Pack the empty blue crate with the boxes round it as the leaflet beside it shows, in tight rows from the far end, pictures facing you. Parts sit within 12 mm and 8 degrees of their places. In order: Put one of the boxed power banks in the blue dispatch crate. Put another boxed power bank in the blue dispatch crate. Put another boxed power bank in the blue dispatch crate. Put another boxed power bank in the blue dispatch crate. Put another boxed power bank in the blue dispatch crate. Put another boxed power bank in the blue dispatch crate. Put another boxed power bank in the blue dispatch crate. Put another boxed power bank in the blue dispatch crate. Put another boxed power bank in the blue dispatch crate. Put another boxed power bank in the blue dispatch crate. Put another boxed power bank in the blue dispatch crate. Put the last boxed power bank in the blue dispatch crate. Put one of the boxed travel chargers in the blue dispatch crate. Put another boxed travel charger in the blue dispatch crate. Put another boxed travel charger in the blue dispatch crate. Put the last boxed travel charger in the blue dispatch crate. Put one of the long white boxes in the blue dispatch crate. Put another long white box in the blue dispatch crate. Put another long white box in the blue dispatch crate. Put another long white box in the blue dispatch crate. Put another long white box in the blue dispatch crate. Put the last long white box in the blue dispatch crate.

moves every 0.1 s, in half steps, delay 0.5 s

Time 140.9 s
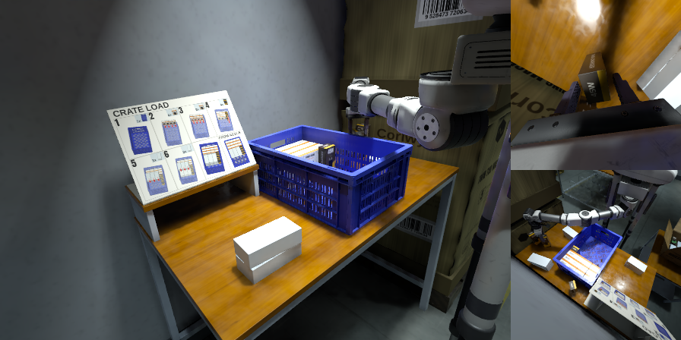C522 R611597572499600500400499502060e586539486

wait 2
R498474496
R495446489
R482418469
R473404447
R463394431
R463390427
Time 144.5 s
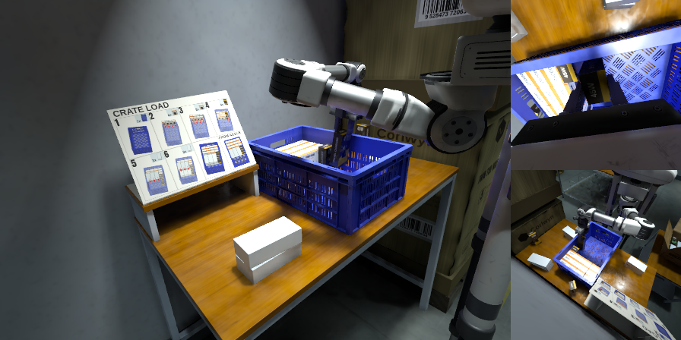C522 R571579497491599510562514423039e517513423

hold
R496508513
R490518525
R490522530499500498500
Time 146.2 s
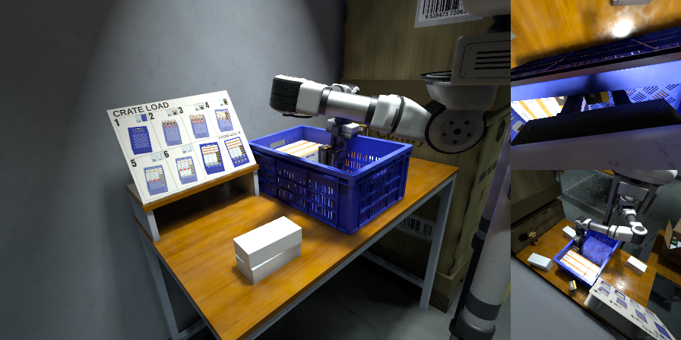C522 R569594503491599510562513423044e517522429

R503438496
R500424500
R497412504
R497416504
R497430504
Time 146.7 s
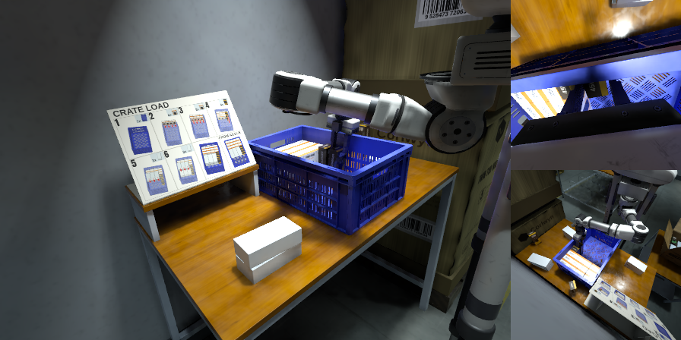C522 R569589503491599510562513423044e517520428

R497458504
R498480501
hold
hold
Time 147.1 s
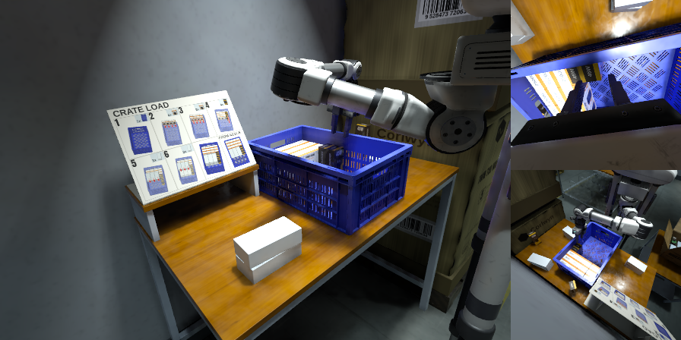C522 R569571503491599510562513423044e518512426

hold
hold
hold
R501502502
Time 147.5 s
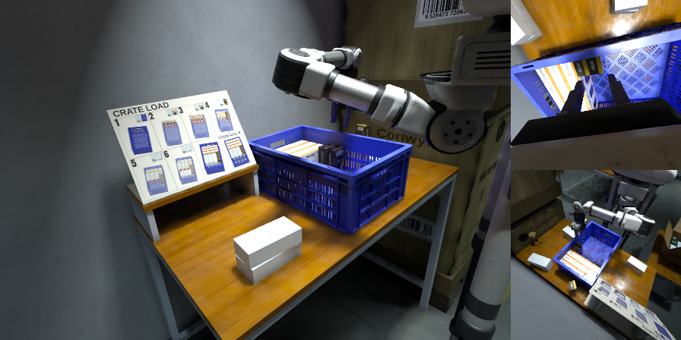C522 R569563503491599510562513423044e520508425

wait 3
B503498495
B512492482
B524485464
B533478449
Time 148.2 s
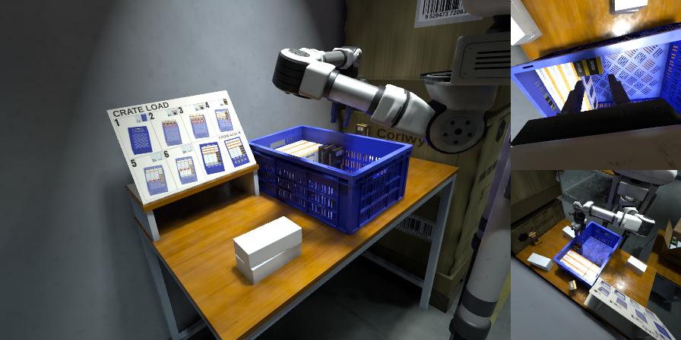C522 R569564503491599510562513423044e520508425

B537475443
B535477446
B527483458
B515491477
hold
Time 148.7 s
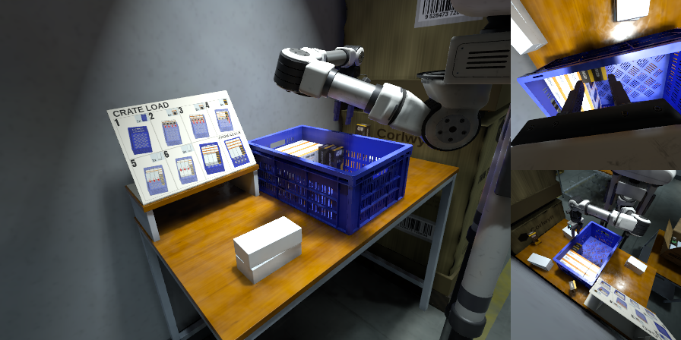C522 R575563511492599511558514420044e521508436

hold
hold
hold
hold
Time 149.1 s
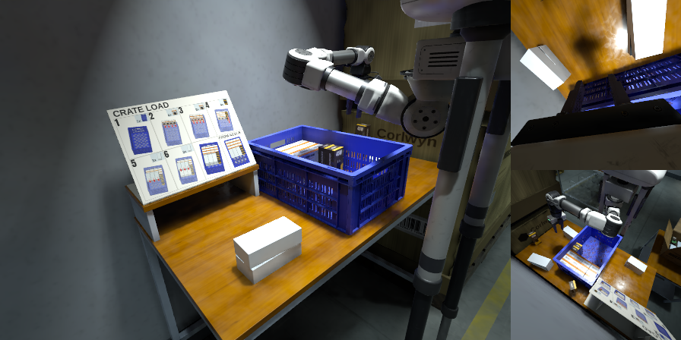C522 R594564537493599511545513412044e530508470

hold
R501500502500496500500
R511506521501476497500e506528529
R523512540501452493536e517532547
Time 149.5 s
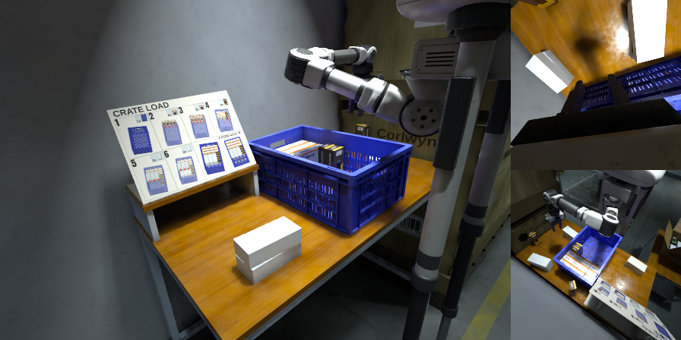C522 R596564538494599512545513412044e531508472

R531518556502428490500e533516555
R532518562502412490500e542498552
R534516561502404490500
R530516559502404490500
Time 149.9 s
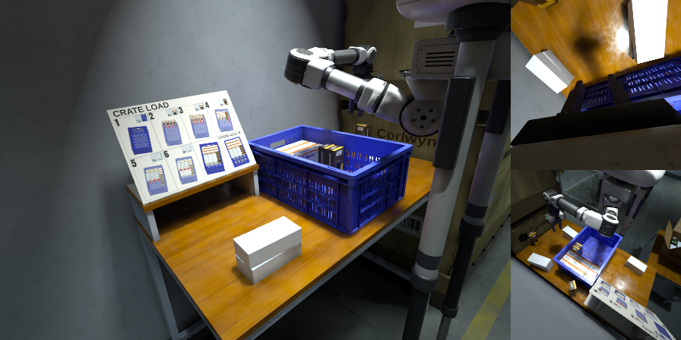C522 R596564539494599512545513412044e531508473

R529516557502404490500
R528516555502402490500
R527514553503402492500
R526514552501404493500
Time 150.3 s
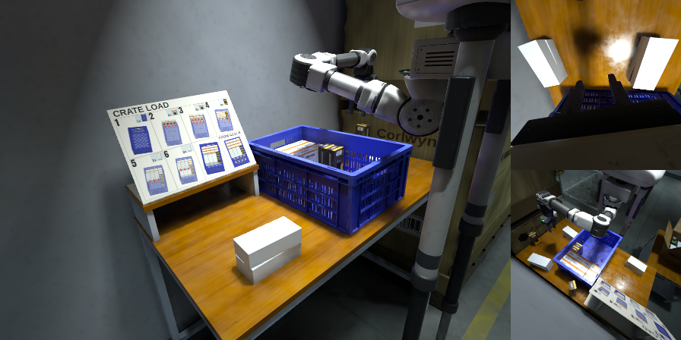C522 R601567549495599510581510442051e537512483

R528516551501404493500
R528516551501402493500
R527516553499402494500
R527516553499404494500
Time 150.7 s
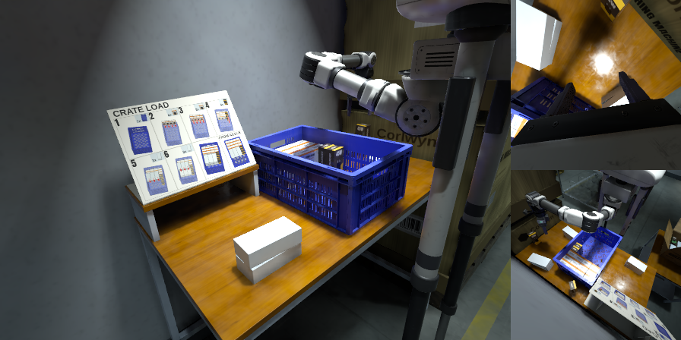C522 R607570559496600507600504499080e546511492

R528516555500404496500
R530516559498404496500
R532518562498402496500
R533522564499406498500
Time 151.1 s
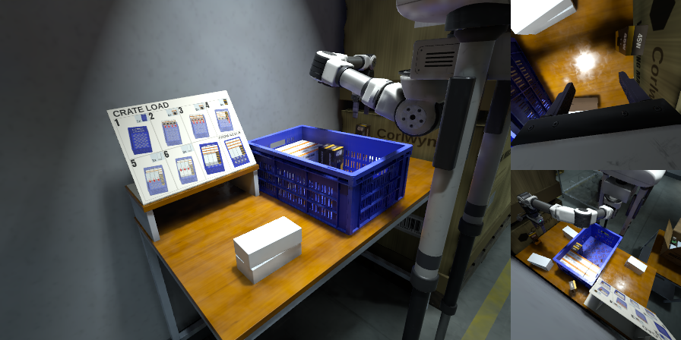C522 R613574571497600505571499570080e556511500

R528532551499424498500
R520538535500444500500
R509532518500470500500
R504516507
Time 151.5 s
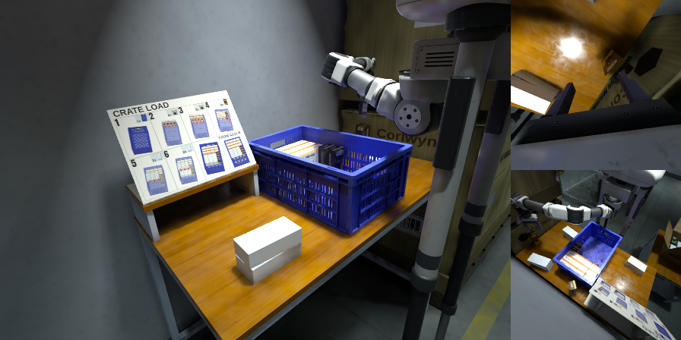C522 R618577581498600502518498598080e569514507

hold
R500500500500500500500
R498500501
hold
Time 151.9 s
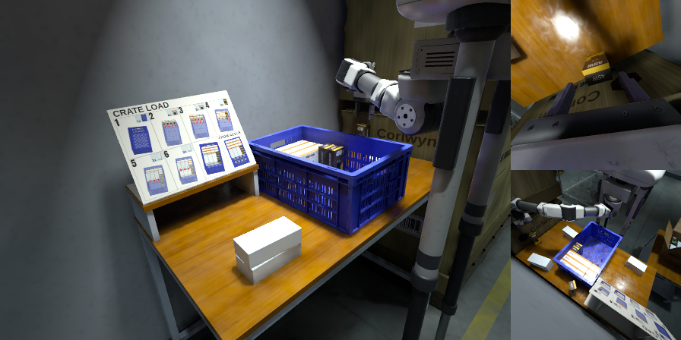C522 R625583593499600500455500589080e583520514

hold
hold
R499498498
hold
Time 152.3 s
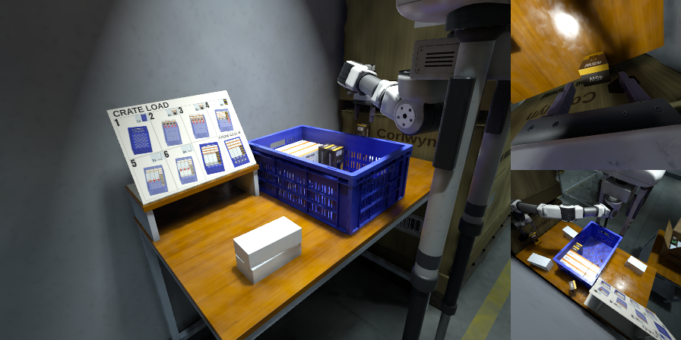C522 R625585594499600500451500587080e584522514

hold
hold
R501522497
R500544496
R498558496
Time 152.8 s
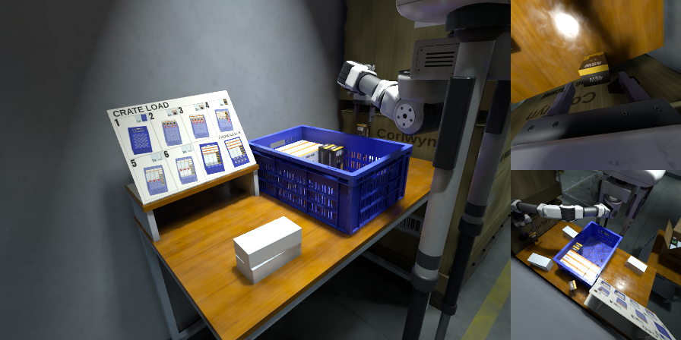C522 R625585594499600500451500587080e584522514

R497552499500500500474
R499534498
R500514500
R500504500
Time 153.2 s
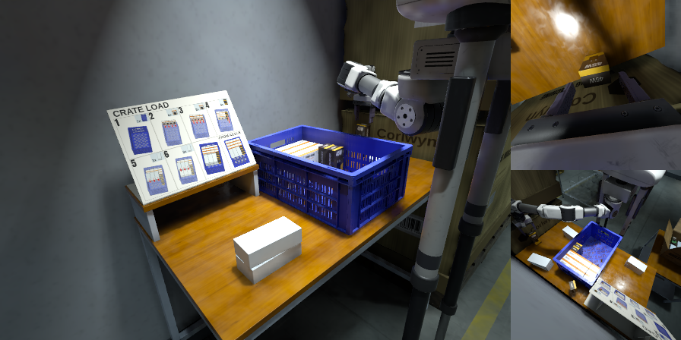C522 R625586594499600500451500587080e583522514

hold
hold
hold
R500500500500500500496
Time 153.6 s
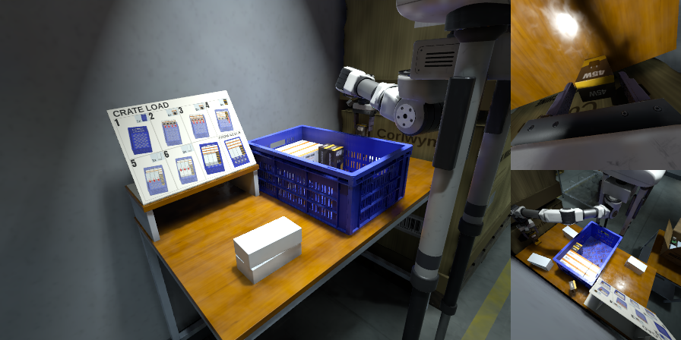C522 R625597594499600500451500587075e582527515

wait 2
R497474495
R493448486
R479424459
R465414432e421438460
R455408415e409432445
R454408409e415428435
